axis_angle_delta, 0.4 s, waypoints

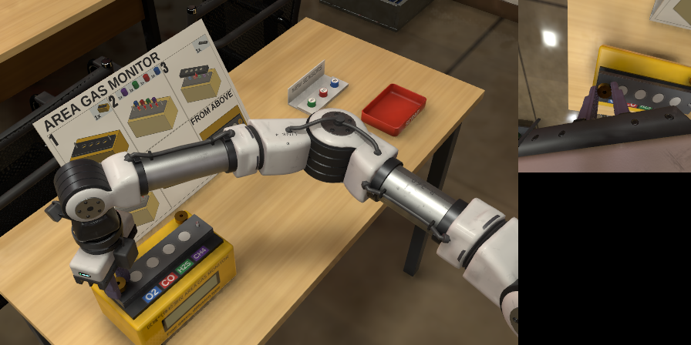R 787 275 143, 1 1 -100, 38 -92 -1, 23. Base. Camera 276 502 925, 45 -51 -73, -77 -63 -4

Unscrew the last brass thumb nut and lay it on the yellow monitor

position: 0.0 0.0 0.0; rotation: -0.02 -0.01 1.00 25.0; gripper: 3.8
base: 0.0 0.0 0.0
